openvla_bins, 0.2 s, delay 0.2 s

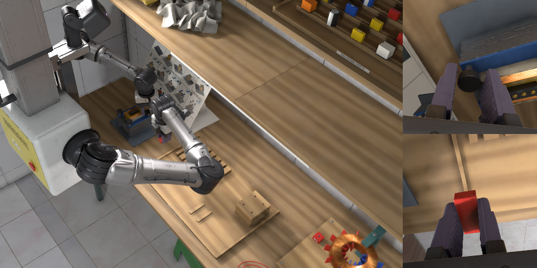R -147 11 1851, -3 66 75, 64 59 -50, 20. L -231 -102 2007, -4 67 74, -99 10 -13, 30. Base. Camera 1544, 3 -67 -74

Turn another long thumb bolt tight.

128 128 128 128 128 128 3 128 128 128 128 132 132 0 128 128 128
